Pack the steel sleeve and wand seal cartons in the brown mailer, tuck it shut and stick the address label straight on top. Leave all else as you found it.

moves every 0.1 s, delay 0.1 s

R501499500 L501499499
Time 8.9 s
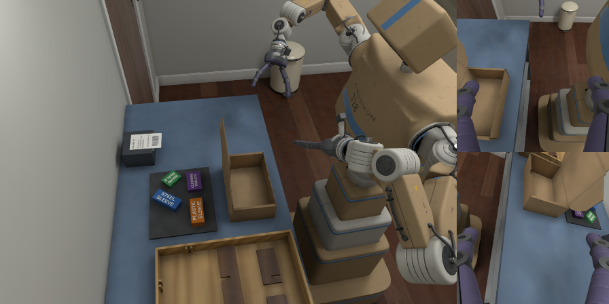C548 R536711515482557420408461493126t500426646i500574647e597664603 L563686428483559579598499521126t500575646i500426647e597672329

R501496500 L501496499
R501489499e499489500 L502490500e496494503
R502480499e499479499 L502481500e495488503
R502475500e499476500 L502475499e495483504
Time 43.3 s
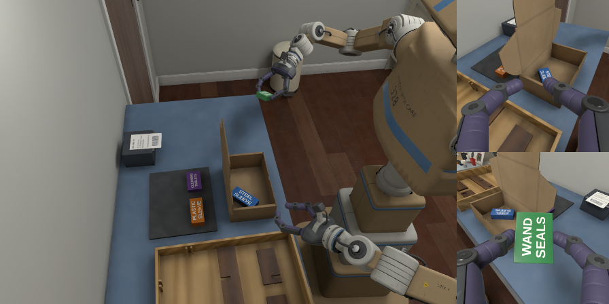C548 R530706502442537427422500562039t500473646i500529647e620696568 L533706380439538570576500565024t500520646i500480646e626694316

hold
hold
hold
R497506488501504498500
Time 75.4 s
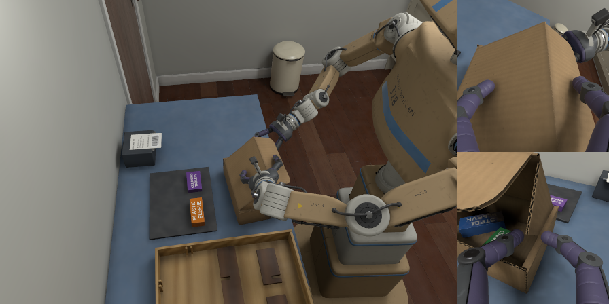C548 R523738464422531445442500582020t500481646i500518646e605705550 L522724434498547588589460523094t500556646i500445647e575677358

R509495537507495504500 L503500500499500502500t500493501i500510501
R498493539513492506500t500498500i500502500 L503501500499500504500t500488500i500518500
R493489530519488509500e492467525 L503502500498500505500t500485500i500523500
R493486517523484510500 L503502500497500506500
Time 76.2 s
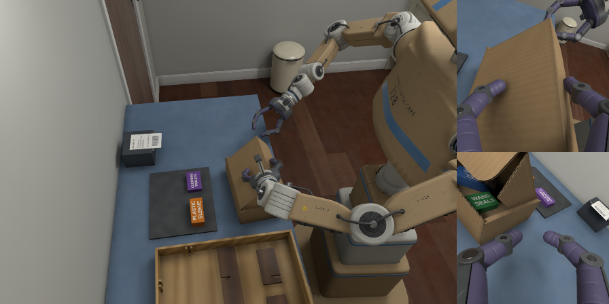C548 R524731483431540439427455552024t500480646i500520647e605686568 L521725434493551586593472525067t500543646i500460647e577680355

R495478501521483517500 L504503500497500506500t500496500i500505500
R494478502520484518500 L504504499496500507500t500499500i500499500
R495479503518484517500 L503504499496500507500t500502500i500495500
R496482502516485515500 L502504500496500507500t500500501i500496500
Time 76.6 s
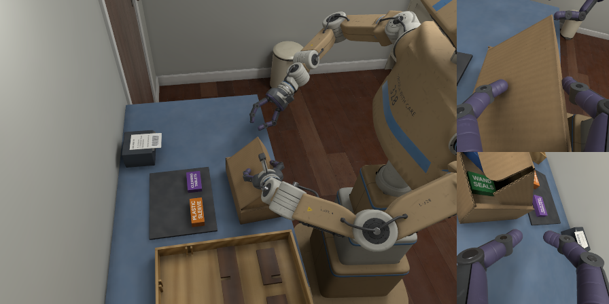C548 R522722484437544436436424512024t500480646i500520647e602677571 L522727434488555583595482526065t500543646i500461646e580683352

R498487501512489511500 L502504500497500506500t500499500
R499492500509493508500 L502504499497500506500t500498500i500502500
R501496500504496504500 L502503499497499507500t500493499i500511499
R501497499 L502503499497499507500t500487499i500518498
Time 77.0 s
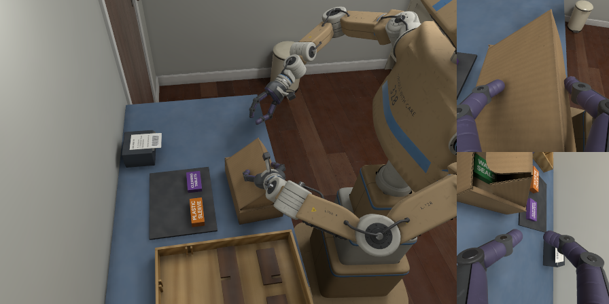C548 R520718484439545434448415490024t500480646i500520647e600675571 L523729434483558580596492526070t500545646i500458646e582685350

R501498499 L501502499497499506500t500484499i500521497
L502503499497500506500i500520497
L503504499498500506500t500486498i500523496
L504505500499500506500t500489498i500518497
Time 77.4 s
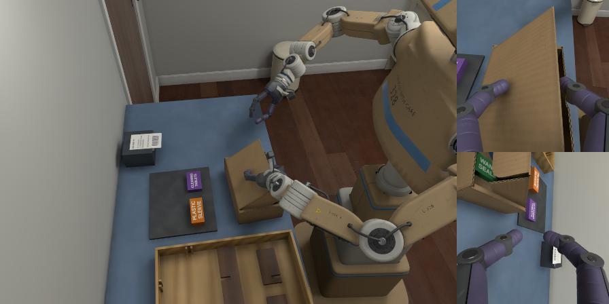C548 R520718484440545434448415490024t500480646i500520647e600674571 L522730434477559577596502527055t500537646i500465646e584687348

L504506500499500507500t500493499i500513498
L506508500498500508500t500497500i500508499
L506509500498500509500t500499500i500505499
L505509500499500508500t500499500i500503500
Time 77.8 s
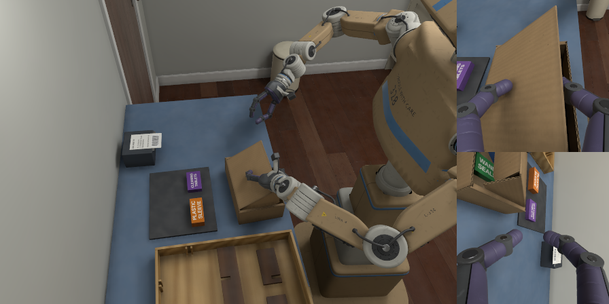C548 R520718484440545434448415490024t500480646i500520647e600674571 L523732434470558576595512528051t500535646i500467646e587690346

L505508500499500507500t500499500i500502500
L504507499499500506500t500499500i500501500
L502505499499500504500t500499500
L501502499i500502500
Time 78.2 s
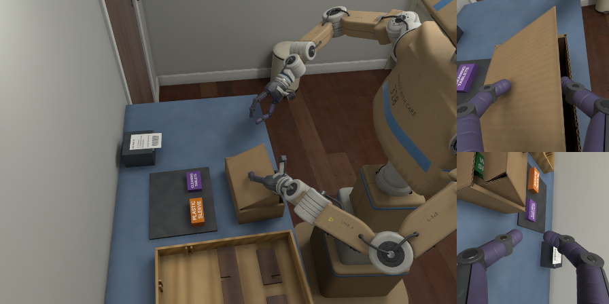C548 R520718484440545434448415490024t500480646i500520647e600675571 L525735434464555575593524527057t500538646i500465647e591694344

Lt500498500
hold
Lt500497499i500505499
Lt500495499i500506499
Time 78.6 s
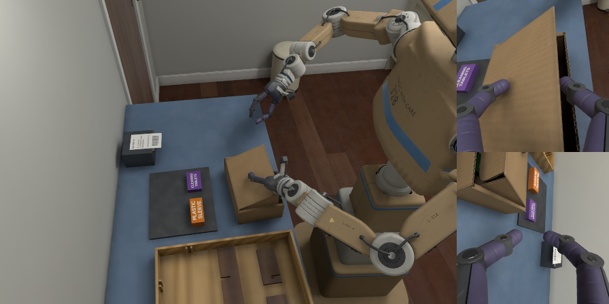C548 R520718484440545434448415490024t500480646i500520647e600675571 L525735434464555575593525527059t500539646i500464647e591694344

R501499499 Lt500494499i500507499
Li500508499
R501499498
hold
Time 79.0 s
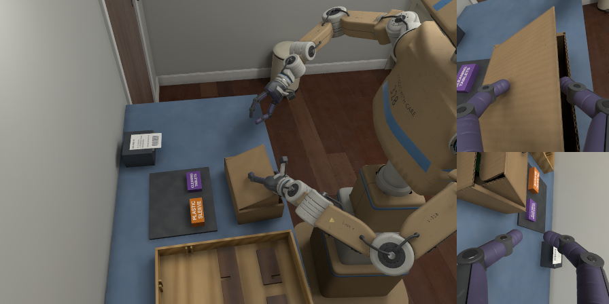C548 R520718484440545434448415490024t500480646i500520647e600675571 L525735434463555575593525527058t500539646i500464647e591694344

hold
Lt500495500i500507499
L503500500501500498500t500498500i500504500
L506499500501501494500t500501500i500501500
L509499500501501491500t500502500i500498500
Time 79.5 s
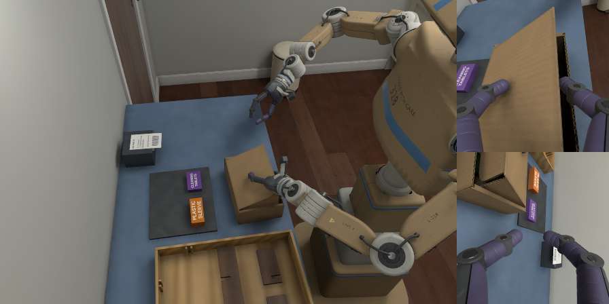C548 R520718484440545434448415490024t500480646i500520647e600675571 L525735434465555576594522527062t500540646i500461647e591694344

L508501500501501491500t500503500i500498500
L507502500501500491500t500505500i500497500
L506502501501500491500t500503500
L505503500501500491500
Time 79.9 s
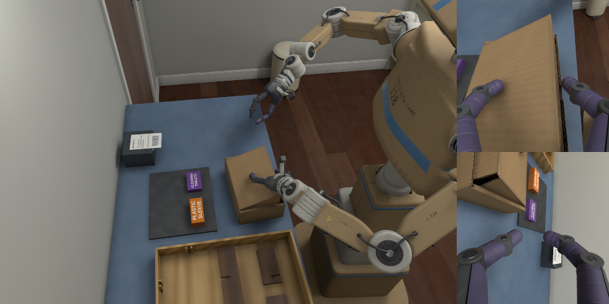C548 R520718484440545434448415490024t500480646i500520647e600675571 L528736435472558577596510527073t500545646i500455647e589693345

L504505500502501492500
L504506500502501492500i500501499
L503505500501500493500
L503504499501500493500i500503500
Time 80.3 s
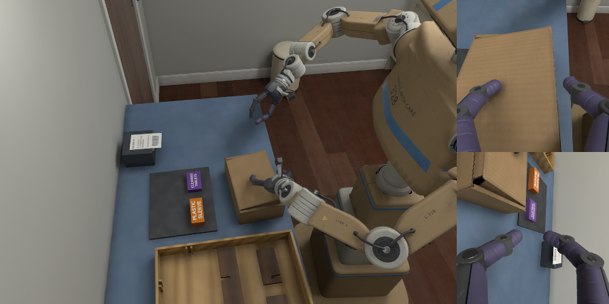C548 R520718484440545434448415490024t500480646i500520647e600675571 L529738435478559578596500526074t500544646i500454646e588692347

L503504499501500493500
L503505499501500494500i500504500
L503504499501500495500i500505500
L502503499
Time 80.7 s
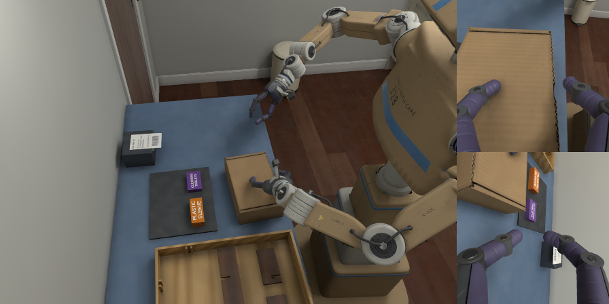C548 R520718484440545434448415490024t500480646i500520647e600675571 L529739435483559579596493526074t500544646i500454646e586692349

Li500505500
L503494499t500488500i500513500
L503482499
L498474494500499500500t500488500i500512501
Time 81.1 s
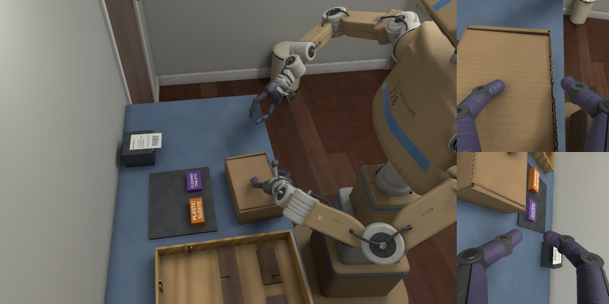C548 R520718484440545434448415490024t500480646i500520647e600675571 L529737435483559579596492526056t500536646i500464646e586691348

L492478485500497501500t500488500i500512501
L488483476499496502500t500488500i500512500
L486490472499495503500t500489500i500512500
L485493471499495503500t500496499i500506498
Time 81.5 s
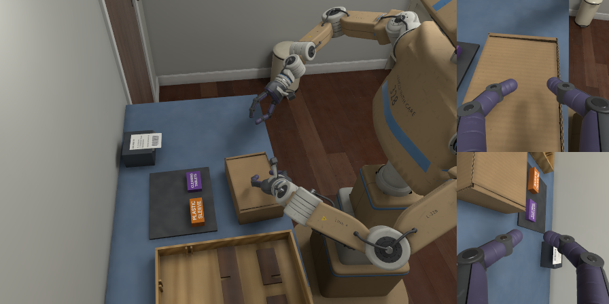C548 R520718484440545434448415490024t500480646i500520647e600675571 L525730428479560577595494531031t500523646i500475647e586688345

L485494471499495503500t500497500i500504500
L486494473499495503500t500496499i500504499
L487495476499495503500t500492498i500510497
L492496483499497502500t500499500i500502500e500493493
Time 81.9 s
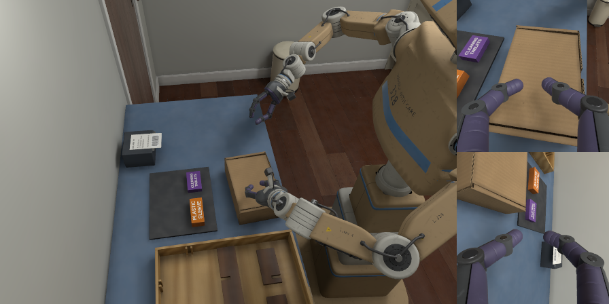C548 R520718484440545434448415490024t500480646i500520647e600675571 L518729416471560575593498538020t500518645i500482646e588686339

L497497491t500503501i500498501
hold
L501499500
hold
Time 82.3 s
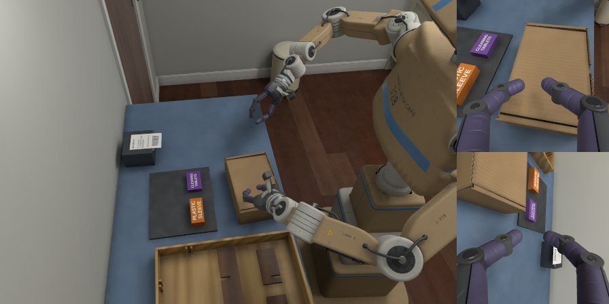C548 R520718484440545434448415490024t500480646i500520647e600675571 L516728413468560574592500539021t500519646i500482646e588684337

B500499503
B500494512
B499488526
B499481540
B499476552
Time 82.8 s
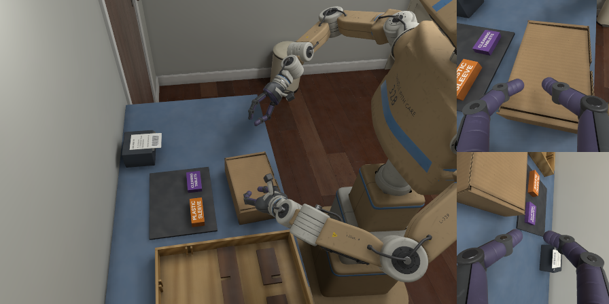C548 R518718480443545431449415487024t500480646i500520647e592675572 L518728409465560572590500544021t500519646i500482646e595684338

B499470563
B499467570
B500465576
B500464577
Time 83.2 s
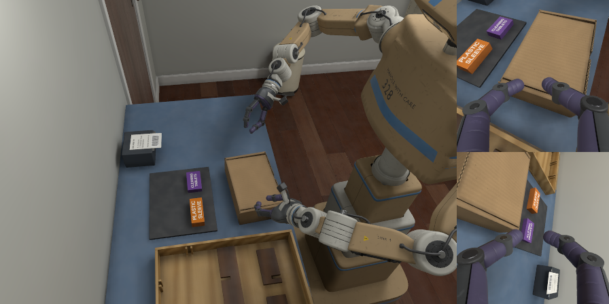C548 R513718469457545421452415478024t500480646i500520647e567675572 L526728399452560564580500560021t500519646i500482646e617684344

B500464576
B500466572
R501498500 B500469567
B499472560
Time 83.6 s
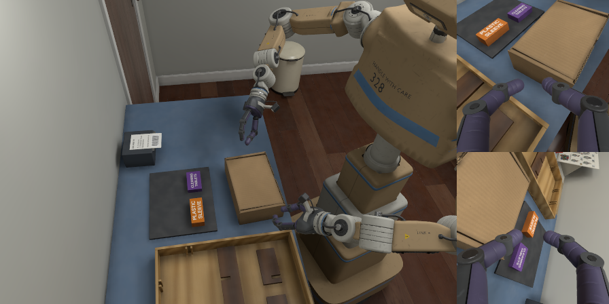C548 R510718457473545415457415469024t500480646i500520647e546675569 L536728391441560554567500574021t500519646i500482646e633684351

B499478548
B499484535
B500490522
hold
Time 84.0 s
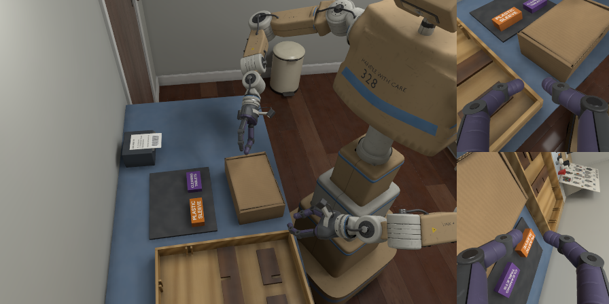C548 R509718446486545412462415463024t500480646i500520647e529675563 L545728385433560544555500583021t500519646i500482646e646684360

hold
hold
hold
hold
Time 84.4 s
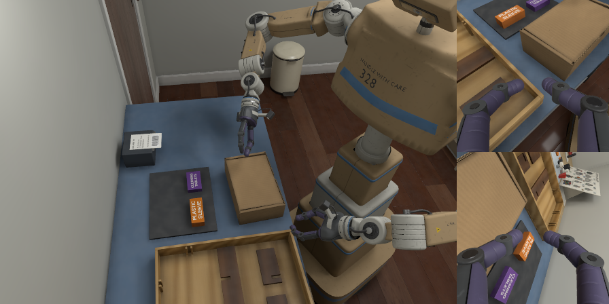C548 R509718445487545411463415463024t500480646i500520647e527675562 L546728384433560543554500584021t500519646i500482646e648684361

R501499501
hold
hold
R488504508500504500500
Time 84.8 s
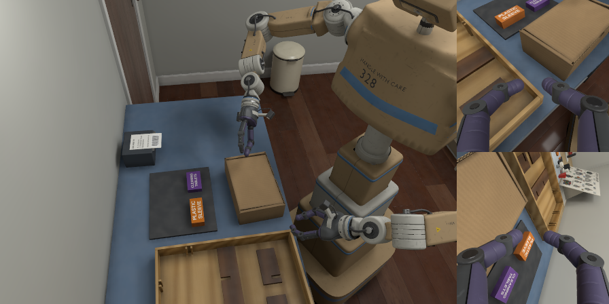C548 R509718445487545411463415463024t500480646i500520647e527675562 L546728384433560544554500584021t500519646i500482646e648684361

R473509517500509500500
R460514525500513500500
R453516528500515500500
R450517530500515500500
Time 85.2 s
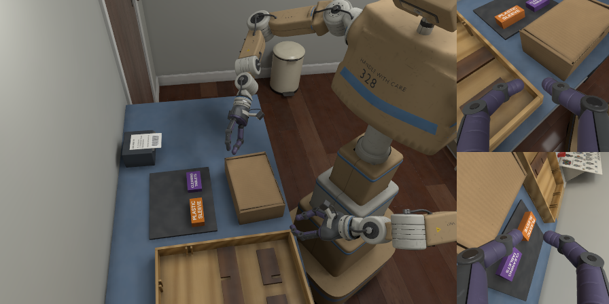C548 R496723452475545414458415468024t500480646i500520647e528675565 L546728384433560544554500584021t500519646i500482646e648684361

R451517529500515500500
R451517529501516500500
R451518529501516500500e499505493
R451517529500516501500
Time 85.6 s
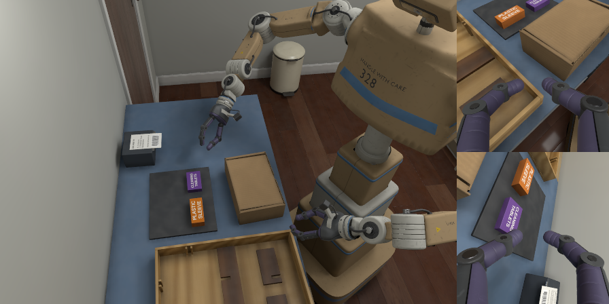C548 R472732466456546423450416479024t500480646i500520647e530678565 L546728384433560543554500584021t500519646i500482646e648684361

R450517529500516501500
R452517529500516501500
R455515527500515501500
R465512522500512500500
